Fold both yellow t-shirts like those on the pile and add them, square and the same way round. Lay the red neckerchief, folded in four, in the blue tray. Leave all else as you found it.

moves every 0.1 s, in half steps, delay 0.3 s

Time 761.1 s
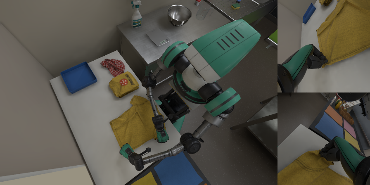C564 R561768287503600499548498412000t514544624i522550626m502550626r488547622l472549610e534738390 L492769265487599489560499420000t513450622i521454624m505448627r488453622l472451610e590717273

R500498500
Lt503496498i499502499m500505497
Lt504489495i499507497m501507496
Lt503494497i500504499m500505498
Lt502501500i501500501m500503499
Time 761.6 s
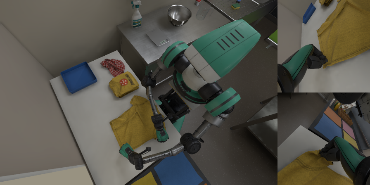C564 R560766288504600498548496412000t514544624i522550626m502550626r488547622l472549610e533738390 L492768265487599489560498420000t512450622i521452625m504447626r488450622l473449609e590717273

Lt501505501i501498501m500502499
Lt501506501i501497501m500501500
hold
Lt501503501
Lt501502500
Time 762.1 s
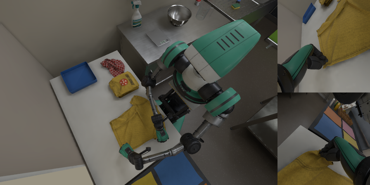C564 R560766288504600498548496412000t514544624i522550626m502550626r488547622l472549610e533738390 L492768265487599489560499420000t512452622i522452625m503448626r488449622l473448610e590717273

Lt500502500
hold
Li502497501
L500496500t500505501i502494502m499498500r500497500l499497500
L502490500502502500500t500516502i502485503m498490501r500492500l498488501
L502486498504502502500t499527502i502478503m499477503r500481501l499484501
L502486496506502502500t500524501i500480501m500478501r500479500l501485500
L504490496506502502500t501514500i500484499m502488499r500486499
L504492496506502502500i499493497m502497497r500494499l501493499
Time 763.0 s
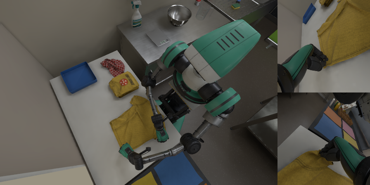C564 R560766288504600498548496412000t514544624i522550626m502550626r488547622l472549610e533738390 L493767265487599490560499420006t512463622i524443627m502441627r488443622l471440610e590717273

L506496494t501501501i498497498l500494499
L506498494t501500501i498499499
L508500494m500501500
L506500496i499500500m500501500
L504504496t501499501
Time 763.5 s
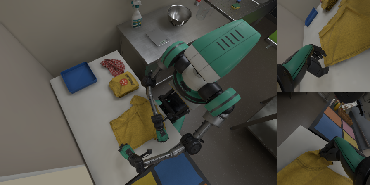C564 R560766288504600498548496412000t514544624i522550626m502550626r488547622l472549610e533738390 L493765264485599494559504419042t513482623i524426626m503425626r487425621l473425609e591716272

L504508498t502499500i499501499
L502512500
L502512500t501500500
L500512500
L500510500
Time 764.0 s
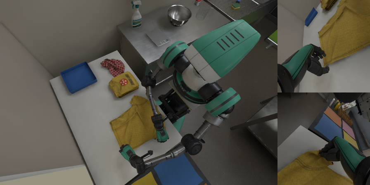C564 R560766288504600498548496412000t514544624i522550626m502550626r488547622l472549610e533738390 L495766263486599494559504419040t514481624i522426626m504425626r487425621l472423609e592717272

L500510502
L500510502
L500510500
L500510500
hold
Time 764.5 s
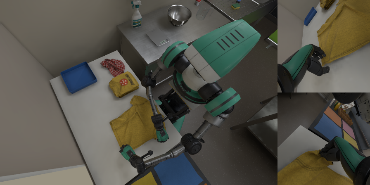C564 R560766288504600498548496412000t514544624i522550626m502550626r488547622l472549610e533738390 L495769263486599494559504419040t515481624i521426625m504425626r487425621l472423609e591718273

L500502500
hold
hold
hold
hold
hold
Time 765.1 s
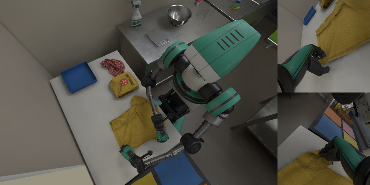C564 R560766288504600498548496412000t514544624i522550626m502550626r488547622l472549610e533738390 L495771263486599494559504419040t515481624i521426625m504425626r487425621l472423609e591718273

L500500500
L500502500
L500504500
L500504500
L500504500
L500504500
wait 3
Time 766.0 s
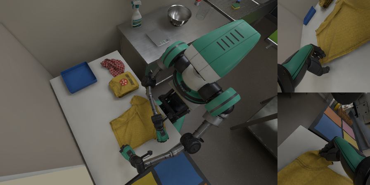C564 R560766288504600498548496412000t514544624i522550626m502550626r488547622l472549610e533738390 L495772263486599494559504419040t515481624i521426625m504425626r487425621l472423609e590718273

L500502500
Lt500499500i500499500
L500504500
Li500499501
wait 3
Lt500497500i500504500m500505499r500503500l500504500
Lt500495500i500506500m500506499r500505500l500505500
L500504502i500506500m500506500r500505500l500505500
L500504500t500496500i500507500m500505500r500505500l500505500
Lt500496500i500507500m500505500r500505500l500505500
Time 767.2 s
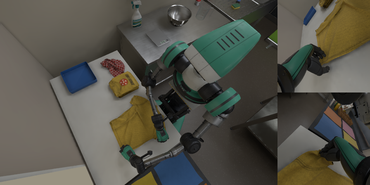C564 R560766288504600498548496412000t514544624i522550626m502550626r488547622l472549610e533738390 L495772263485599494558504419034t515478624i521429626m504430625r487428621l472426609e590718274

Lt500496500i500507500m500505500r500505500l500505500
Lt500496500i500507499m500505500r500505500l500505500
Lt500496500i500507499m500505500r500505500l500505500
Lt500496500i500507500m500505500r500505500l500505500
Lt500495500i500505500m500505500r500505500l500505500
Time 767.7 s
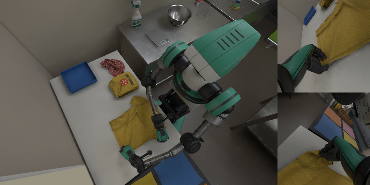C564 R560766288504600498548496412000t514544624i522550626m502550626r488547622l472549610e533738390 L494772263485599494559504419019t515472624i521438626m504438625r487436621l472434609e590718274

Lt500495500i500506500m500505500r500505500l501505500
L502504498t500495500i500506500m500505500r500505500l501505500
Lt500495500i500506499m500505500r500505500l500505500
Lt500494500i500507498m500506500r500505500l500505500
Lt500493499m500506499r500505500l500505500
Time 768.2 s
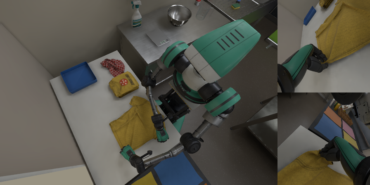C564 R560766288504600498548496412000t514544624i522550626m502550626r488547622l472549610e533738390 L494772263485599494559504419004t515465625i521447626m504446626r487444622l473442609e590718274

Lt500495499i500502499m501503499r500506500l500505500
Lt500488496i499507497m501503498
Lt501480493i499511496m501505497
L500504500t502476491i498514495m500506497
L498504502
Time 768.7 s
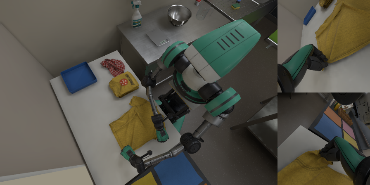C564 R561766288504600498548496412000t514544624i522550626m502550626r488547622l472549610e533738390 L494772263485599494559504419000t515463625i521448626m504451625r487453622l472450609e590718274

L498504504
L496504506i500514495
L496504506m501505498
L496502506
L496504506t502475490
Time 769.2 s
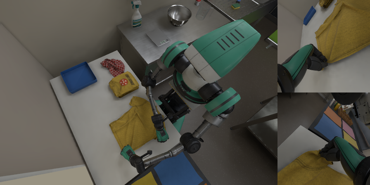C564 R561766288504600498548496412000t514544624i522550626m502550626r488547622l472549610e533738390 L494772264485599494559504419000t515463625i520449626m503452625r487453622l472451609e590718274

L496504508
L496504508
L496504508
L496504508
L496504506
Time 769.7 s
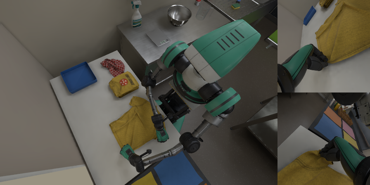C564 R561766288504600498548496412000t514544624i522550626m502550626r488547622l472549610e533738390 L493772265485599494559504419000t516463625i523450626m504453625r487453622l472451609e589718274

L496504506
L496502506
L496504506
L498504506
hold
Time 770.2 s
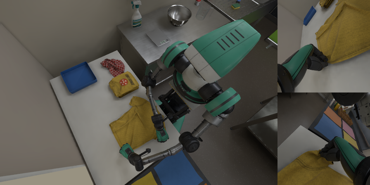C564 R561766288504600498548496412000t514544624i522550626m502550626r488547622l472549610e533738390 L492772266485599494559504419000t516463625i523450626m504453625r487453622l472451609e588718275

L500504502
hold
L500504502
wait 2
L500498502
L500498504498500498500
L498494506496500498500
L498488506496500498500m501505497
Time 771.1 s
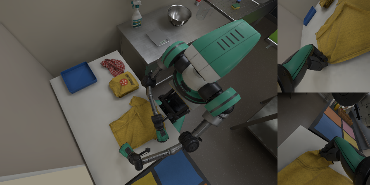C564 R560766288504600498548496412000t514544624i522550626m502550626r488547622l472549610e533738390 L492772267485599494559504419000t516463625i523450626m504453625r487453622l472451609e588718275

L498486504496500498500
L498488504
L500492504498500498500
L500494502t503477491
hold
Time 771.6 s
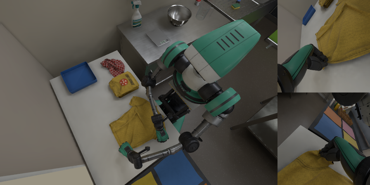C564 R560766288504600498548496412000t514544624i522550626m502550626r488547622l472549610e533738390 L491769268487599491559500419000t514461625i523450626m504453625r487453622l472451609e588718275

hold
Li496514494
hold
hold
hold
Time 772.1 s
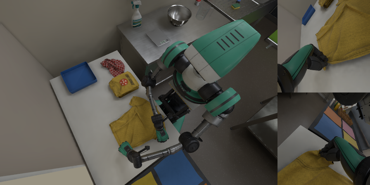C564 R560766288504600498548496412000t514544624i522550626m502550626r488547622l472549610e533738390 L491769268488599490559499419000t514461625i522449626m504453625r487453622l472451609e588717275

hold
R498494504 L500498500500500498500
R496486508498500500500 L500496500498500498500
R494478510 L500494500
R492474514498500498500 L500492500
R491472516498500498500 L500492500
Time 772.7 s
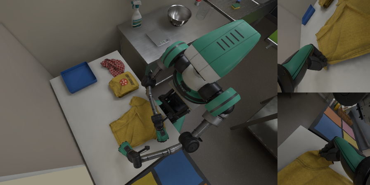C564 R560765288504600497548496412000t514544624i522550626m502550626r488547622l472549610e533738391 L491768268489599490559498419000t512461625i519448626m504453625r487453622l472451609e588717275

R489474518496500498500 L500492500498500498500
R489478520 L500494500
R491480520498500498500 L500494502
R489480520496500498500 L500494502498500498500
R487480522496500498500 L500494502496500498500
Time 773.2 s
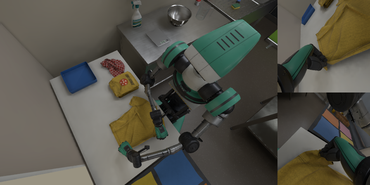C564 R557758293505600495548493413000t514544624i522550626m502550626r488547622l472549610e530738395 L491767268490599488559497419000t512461625i519448626m504453625r487453622l472451609e588716274

R485482525496502498500 L498492504496500498500
R485482525496502498500 L498494504496500498500
R485486527496502496500 L496494504498500498500
R485488527496500496500 L496496506498500496500
R485494527496500496500 L496496506496500496500
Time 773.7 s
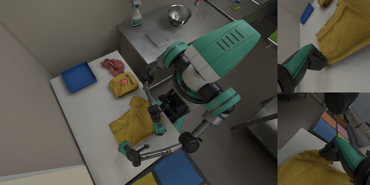C564 R554753298506599491547489412000t514544624i522550626m502550626r488547622l472549610e528738401 L491765269491599485558493419000t512461625i519448626m504453625r487453622l472451609e587716274

R483496529494502498500 L496496506
R485500529494502498500 L496496506496500498500
R485500529494502496500 L494496508496500498500
R485500529494500496500 L494496510496500498500
R483502529494500496500 L494498510496500498500
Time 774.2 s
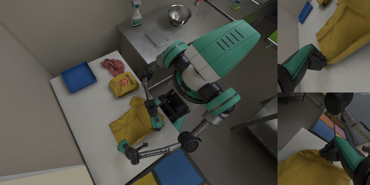C564 R549752305509599485545483412000t514544624i522550626m502550626r488547622l472549610e527739411 L490764270494598483558490419000t512461625i519448626m504453625r487453622l472451609e586715275

R485502529494502496500 L496498508496500498500t505477491
R483502529494502496500 L496498508496500496500
R485506529494502496500 L494498508
R485512527494502496500 L494500510496500498500
R485516525494500496500 L494502508496500498500
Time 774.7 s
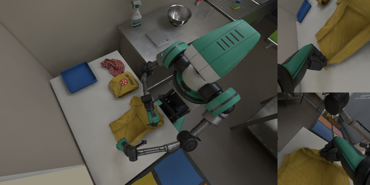C564 R545752313512597479543476413000t514544624i522550626m502550626r488547622l472549610e528739422 L489764272496598479558485420000t512461625i519448626m504453625r487453622l472451609e584714276

R485518525494500496500 L494502508496500496500
R487520522492502496500 L494500508496500496500
R489520522492502496500 L496502510
R489522520494502498500 L496502508496500498500
R491522518494502498500 L496504506
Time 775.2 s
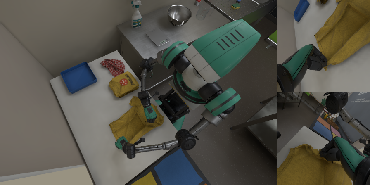C564 R540756319515595473541469414000t514544624i522550626m502550626r488547622l472549610e530738432 L487764274499597476557481420000t512461625i519448626m504453625r487453622l472451609e581712278

R493522516494502496500 L496504506496500498500
R492520514494502496500 L498504506
R494518510e514504514 L498502506
R496514508498500498500
L500500502
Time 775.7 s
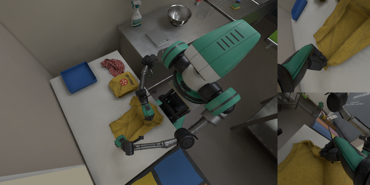C564 R538762323517593467538463415000t514545624i522550626m502550626r488547622l472549610e534737440 L486765276500596473557478421000t512461625i519448626m504453625r487453622l472451609e580712280

hold
L500500500
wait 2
R500500502
R498500506498500500500 L500500500
R496500512 L498502502500500498500
R494500514498502500500 L498504502
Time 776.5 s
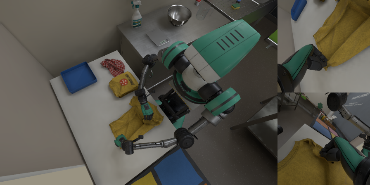C564 R537764324518592466538462416000t514545624i522550626m502550626r488547622l472549610e535737441 L486766277500596473557478421000t512461625i519448626m504453625r487453622l472451609e580712280

R493502516496502498500 L498504502
R493504516496500498500
R494506514 L500504502
R494506512
R494506514498500498500 L500504500
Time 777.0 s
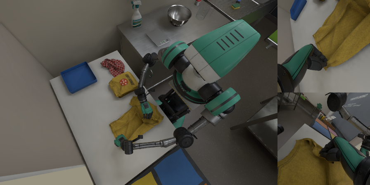C564 R536764328518591464537459416000t514545624i522550626m502550626r488547622l472549610e536736445 L486766277501596473557477421000t512461625i519448626m504453625r487453622l472451609e578712281

R494506514 L500504500
R494508512
R494506508 L500502502
R496506506498500500500 L500502500
R498504506 L500502500
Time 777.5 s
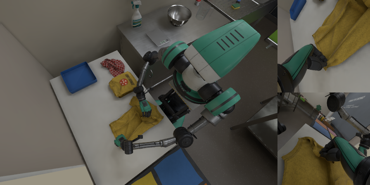C564 R534766331519591462537458417000t514545624i522550626m502550626r488547622l472549610e537735449 L486768277501596473557477421000t512461625i519448626m504453625r487453622l472451609e578712281

R500502504
hold
hold
hold
R502494498502500500500
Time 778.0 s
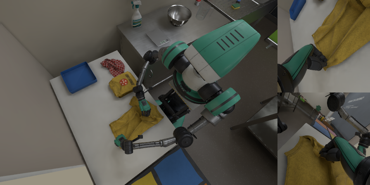C564 R534767333519590461537457417000t514545624i522550626m502550626r488547622l472549610e538734450 L486768277501596473557477421000t512461625i519448626m504453625r487453622l472451609e578712282

R502488496
R502482494502500502500
R504478492504500502500
R504480490504500502500
R502486488504500502500
R502492488504500502500
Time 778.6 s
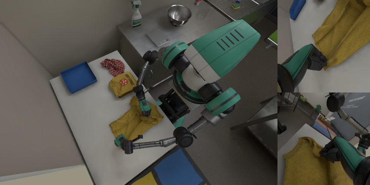C564 R534764331518591463537459417000t514545624i522550626m502550626r488547622l472549610e536734448 L486768277501596473557477421000t512461625i519448626m504453625r487453622l472451609e578712282

R502496486504500500500
R501500484504500502500 L500500500
R499504482504500502500
R500510486504500502500
R500514490504500502500
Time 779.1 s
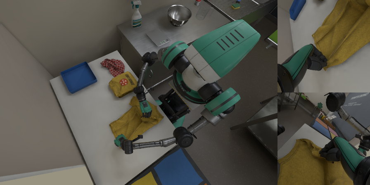C564 R534762328517593467538463415000t514545624i522550626m502550626r488547622l472549610e534735444 L486768277501596473557477421000t512461625i519448626m504453625r487453622l472451609e578712282

R498514496504500502500
R498514500504500502500
R498516502
R498514502502500502500
R498512502502500502500
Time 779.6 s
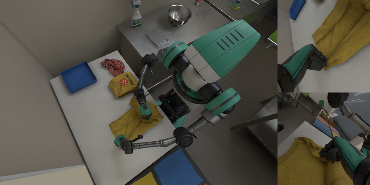C564 R534766326516594471539467414000t514545624i522550626m502550626r488547622l472549610e533736441 L486768277501596473557477421000t512461625i519448626m504453625r487453622l472451609e578712282

R498508502
R500504502
hold
hold
hold
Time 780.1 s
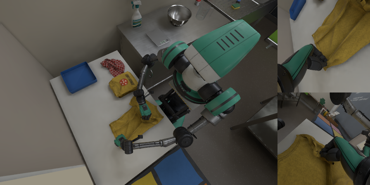C564 R534769326515595472539469413000t514545624i522550626m502550626r488547622l472549610e534737441 L486768277501596473557477421000t512461625i519448626m504453625r487453622l472451609e578712282

R500500500506500502500t505532484 L500500500502500504500r500499500
R500500500512500506500t504522490i498489495m502495496r500504500l499504500 L500502500506500506500t504485494i501509496m500499499r500495500l499496500
R500500500514500506500t502500498i499503499m502505499r499514502l498511501 L500504500510500508500t503499498i502497499m500490500r500491500l499490501
R500500502512500506500t502485500i500514501m501512499r500515500l500515500 L500504502512500508500t502509499i501488500m500484501r499481502l500484501
R500500504514500506500t501480501i500512500m501512499r501510499 L498502502512500508500t502512501i500485501m500485501r500486500l501488500
R498500504516500507500t501482501i499509500m501510500r501507499 L496500502512500508500t501510501i500490500l501495499
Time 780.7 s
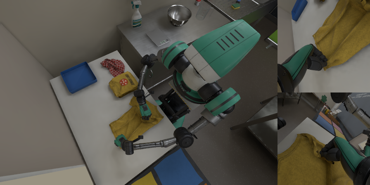C564 R534769327512597479540476412000t514547623i522552626m503553626r487553622l471554610e532736439 L485768278498597477558483420000t513460624i521447626m504450624r487449622l471446610e580713281

R496500504518500509500t500493500m501503500r500504500l501504500 L498502504512500506500i500498499m500497500l501497499
R496502506518500509500t500499500 L498504504512500506500t500501500
R496502508516500507500m500499500 L496504506510500506500
R494500510512500506500 L494502508510500504500
R492500512508500504500 L492502510t500499500
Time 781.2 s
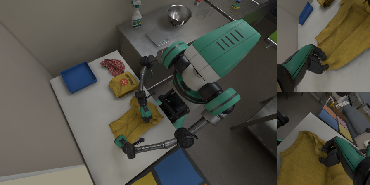C564 R533769328505600493541492409022t515528624i521564626m504565625r488565622l473566610e528736435 L484769279491599488558495419022t515472624i521435625m504435625r487435622l473434609e581715281

R493502516506500502500 L490500512504500498500
R493502518 L488500514504500496500
R491500518 L486500514
R491498518 L486498514502500498500
R491498520 L488498514502500496500
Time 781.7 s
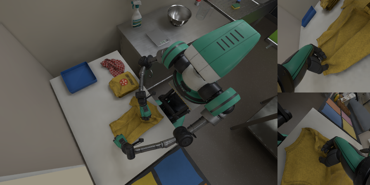C564 R531770332502600501542500409021t515528624i521564626m504565625r488565622l473567610e527734435 L482770282491599494558500419021t515471624i521435625m504435625r487435622l473433609e578713284

R491500520 L488498514502500496500
R491498518 L489498516502500496500
R491496516 L488492514502500496500
R492488514 L488486514502500498500
R494478512 L490474510502500498500
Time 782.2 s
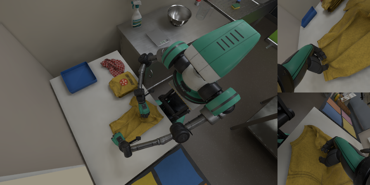C564 R528770337502600500542499409021t515528624i521564626m504565625r488565622l473567610e527732439 L479770285494600496558500419021t515471624i521435625m504435625r487435622l473433609e573709287

R496466510 L494466506e498482492
R498458506 L496456504e507490480
R498458502 L500458502e511498476
R500472500 L500472502502500498500
hold
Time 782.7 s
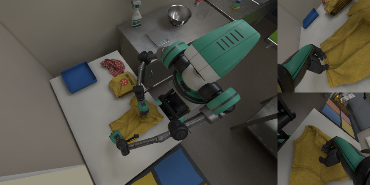C564 R527763340502600500542499409021t515528624i521564626m504565625r488565622l473567610e525729443 L477763288496600497558500419021t515471624i521435625m504435625r487435622l473433609e569703289

hold
hold
R486490506500498502500t500497500i500504500m500503500r500503500l500504500 L518492499t500503500i500497500m500497500r500497500l500497500
R468480515t500492500i500509500m500509500r500509500l500509500 L536484499t500506500i500494500m500494500r500494500l500493500
R449470524498496504500t500492500i500509500l500509500 L558480498500498500500t500506500l500494500
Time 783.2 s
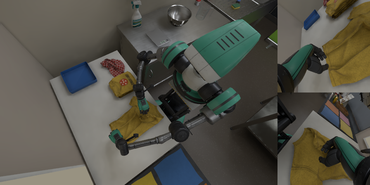C564 R526760340502600500542499409021t515528624i521564626m504565625r488565622l473567610e524728442 L477759289497600498558500419021t515471624i521435625m504435625r487435622l473433609e569702288

R437466526498496504500 L572474504
R431470520498496504500 L578476513502500500500
R432480510498496504500 L575480524
R434490498498498504500 L571484534e565522464
R434496490498498504500 L571484542
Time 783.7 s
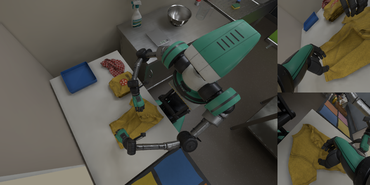C564 R514753345499600499544499410039t515520624i521574626m504574625r488574622l473577610e521724445 L489754289496600497559500419033t515477624i521429625m504429625r487429622l473427609e583712275

R431498484498498504500 L572486548
R429500480496498504500 L570488552502502498500
R431500478496498504500 L566490556
R431498476496498506500 L560492558502502496500
R435498474496498506500 L550496556
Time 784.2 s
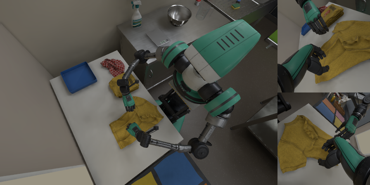C564 R497752343497600497547499412039t515520624i521574626m504574625r488574622l473577610e517722440 L508750299496600497559500419033t515477624i521429625m504429625r487429622l473426609e601719266

R441502470496498504500 L542498555
R445504466496498504500 L530500563
R447506462496498504500 L520502573
R451512458496498504500 L511502584
R455516457496498504500 L501502588
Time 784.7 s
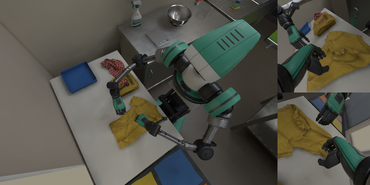C564 R480752335494600493549497413039t515520624i521574626m504574625r488574622l473577610e512721428 L522749314498600498558500418033t515477624i521429625m504429625r487429622l473426609e610722265

R461516459496498506500 L491502588
R467516463 L483504587
R475516467498498504500 L475508579
R479514473498498502500 L468512569
R483514477 L464518565
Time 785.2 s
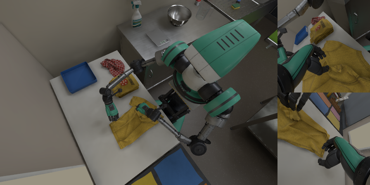C564 R468757323491599490551496414039t515520624i521574626m504574625r488574622l473577610e509719411 L522750339498600498558500418033t515477624i521429625m504429625r487429622l473426609e601727273

R487514478 L464524565
R491514482 L466526561
R496512486 L470526551502500502500
R498508490 L475520539
R500506492 L483514527
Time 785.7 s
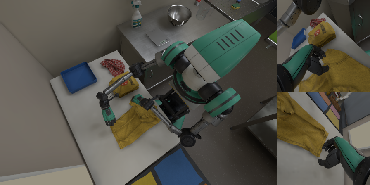C564 R464761317490599490552496415039t515520624i521574626m504574625r488574622l473577610e508717403 L513755355499600498558499418033t515477624i521429625m504429625r487429622l473426609e591728283

L492508514
hold
hold
hold
hold
